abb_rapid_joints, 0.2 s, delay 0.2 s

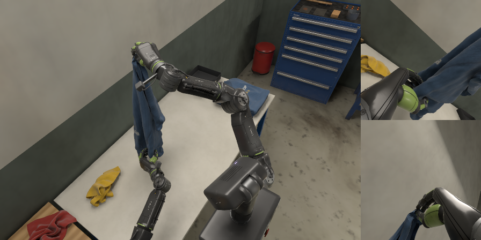R joints 140 24 -94 68 42 -70 60, 614 -204 770, 82 -28 -50, 47 -16 87, 1, tips 16 43 122, 22 59 125, 4 59 125, -13 54 122, -28 55 109. L joints 55 12 -71 97 -12 -54 150, 576 -134 247, 44 -87 -21, -89 -45 0, 33, tips 15 -26 123, 21 -73 125, 4 -76 125, -13 -73 122, -28 -75 109. Torso joints 437. Base. Camera -52 360 1294, 44 -53 -73, -80 -59 -6
T_ROB_R: MoveAbsJ [139.6,24.4,-94.4,67.8,42.3,-70.2,60.0], vmax, fine, tool0;
T_ROB_R: g_MoveTo 0.6;
T_ROB_R: Set_thumb [15.5,43.0,122.1];
T_ROB_R: Set_index [21.5,58.7,125.1];
T_ROB_R: Set_middle [3.9,58.5,125.2];
T_ROB_R: Set_ring [-12.6,53.7,121.6];
T_ROB_R: Set_little [-27.5,55.4,109.2];
T_ROB_L: MoveAbsJ [55.5,12.0,-71.4,96.6,-11.8,-53.9,149.9], vmax, fine, tool0;
T_ROB_L: g_MoveTo 33.0;
T_ROB_L: Set_thumb [15.4,-26.4,123.4];
T_ROB_L: Set_index [21.2,-72.8,125.0];
T_ROB_L: Set_middle [4.0,-76.2,124.8];
T_ROB_L: Set_ring [-12.8,-73.2,122.0];
T_ROB_L: Set_little [-27.8,-74.9,109.1];
Set_torso [436.8];
Set_base [0.0,0.0,0.0];

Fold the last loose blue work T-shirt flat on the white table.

T_ROB_R: g_MoveTo 0.0;
T_ROB_R: Set_thumb [16.3,50.7,119.2];
T_ROB_R: Set_index [20.9,51.8,122.7];
T_ROB_R: Set_middle [4.1,55.3,123.8];
T_ROB_R: Set_ring [-12.6,53.6,121.6];
T_ROB_R: Set_little [-27.4,55.9,109.2];
T_ROB_L: g_MoveTo 15.7;
T_ROB_L: Set_thumb [16.0,-37.7,121.0];
T_ROB_L: Set_index [21.2,-64.7,124.0];
T_ROB_L: Set_middle [4.0,-70.2,124.3];
T_ROB_L: Set_ring [-12.8,-67.5,122.0];
T_ROB_L: Set_little [-27.9,-69.6,109.1];
